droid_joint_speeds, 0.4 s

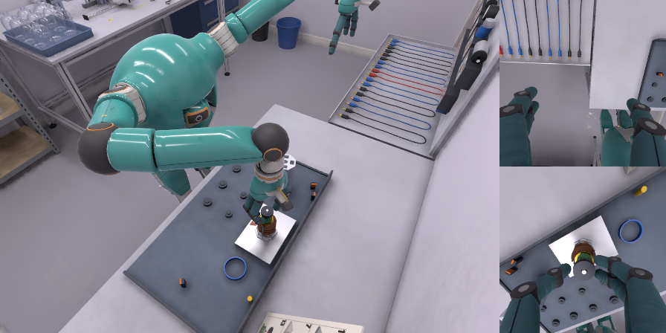R joints 133 69 -98 85 -67 87 -24, 568 -237 131, 1 0 -100, -42 -91 -1, 33, tips 0 -26 146, 12 24 147, -12 25 147. L joints 146 84 -88 81 -66 115 -58, 485 348 301, 0 0 -100, 0 -100 0, 126, tips 0 75 145, 12 -74 147, -12 -74 147. Torso joints 394. Base. Camera 748 -564 728, -38 54 -76, 83 55 -2

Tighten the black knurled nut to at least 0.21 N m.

[-0.12, 0.02, 0.20, 0.02, -0.08, 0.08, -2.13, 0.74, 0.000, 0.000, 0.000, 0.000, 0.000, 0.000, 0.000, 0.000, 0.000, 0.00, 0.00, 0.00, 0.00, 0.00, 0.00, 0.00, 0.00, 0.000, 0.000, 0.000, 0.000, 0.000, 0.000, 0.000, 0.000, 0.000, -0.001, 0.000, 0.000, 0.000]
